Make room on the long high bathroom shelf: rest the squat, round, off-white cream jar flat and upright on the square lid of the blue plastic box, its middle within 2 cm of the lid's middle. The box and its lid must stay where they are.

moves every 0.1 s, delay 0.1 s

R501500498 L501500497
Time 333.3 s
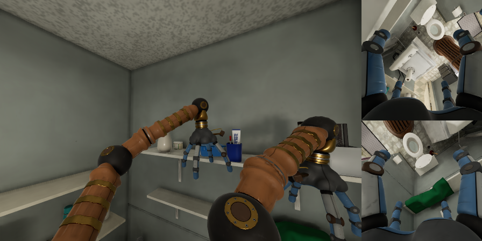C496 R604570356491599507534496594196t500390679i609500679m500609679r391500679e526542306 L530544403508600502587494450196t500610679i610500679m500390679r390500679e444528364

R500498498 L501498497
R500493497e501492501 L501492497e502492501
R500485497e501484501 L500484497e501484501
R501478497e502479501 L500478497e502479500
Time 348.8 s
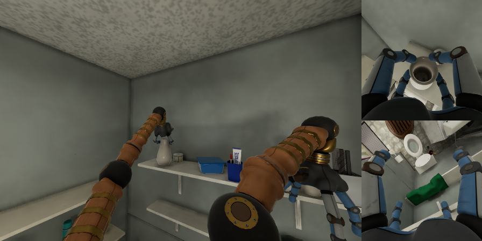C496 R604570356491599507534497594196t500390679i609500679m500609679r391500679e526542305 L471520503503562579572444541051t500531671i522500667m513460675r445509677e442543371

Lm489483504r503492502
Li527500509m488482504r504492502
Lm491490502r503492501
Lm490495502r502493501
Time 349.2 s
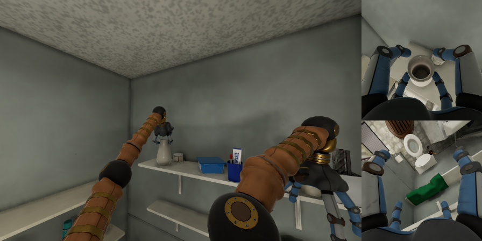C496 R604570356491599507534496594196t500390679i609500679m500609679r391500679e526542306 L471519502503561579572444540093t500553679i553500678m501441679r447501679e442543372

L501498498m492499500
L501494499m495502499
L501490498m498505499r502498499
L501487497m499507499r502500499
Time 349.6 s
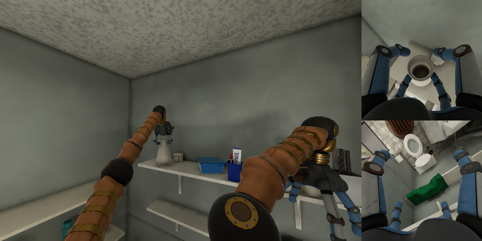C496 R604570356491599507534496594196t500390679i609500679m500609679r391500679e526542306 L472517503503562579572444541096t500554679i553500679m494439680r447496680e445540370

L501486496m500507499
L501487496m501507499r501502499
L500490496m501506499r500502499
L501494496m502506499r500503499
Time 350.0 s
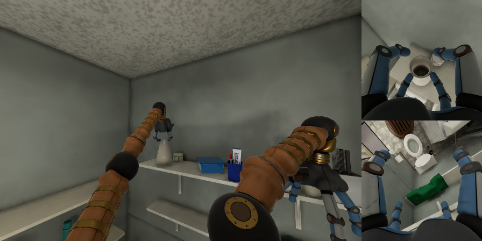C496 R604570356491599507534496594196t500390679i609500679m500609679r391500679e526542306 L472511502503562579572444541089t500554679i553500679m495445679r448497679e450534368

Lm503504499
Lm504503500r499502500
Lm504502500
L501500497m504502500
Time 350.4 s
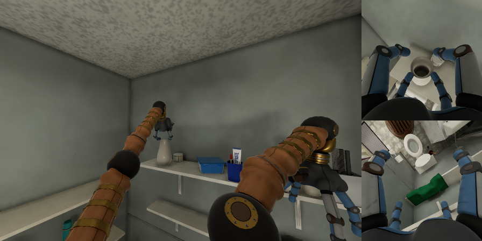C496 R604570356491599507534496594196t500390679i609500679m500609679r391500679e526542306 L472511502503562579572444541087t500554679i553500679m499448678r447500679e451533367

Lm503501500
L501499495t500503500i503500500m502497500r496500500
L501497489501499500500
L502495483501497500500i503500500m500496500
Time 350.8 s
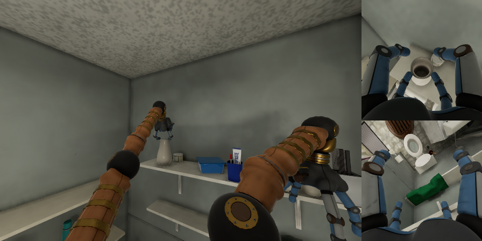C496 R604570356491599507534496594196t500390679i609500679m500609679r391500679e526542306 L472510501502561579572444541091t500556679i555500679m502446679r444500679e448534368

L506495479501494500500t500503500i504500500m499495500r496500500
L514497477502493500500m498496500
L525503481505491500500t500505500i505500500m499494500r495500500e502523511
L533509487507489500500t500503500i503500500m499497500r498500500e516531515
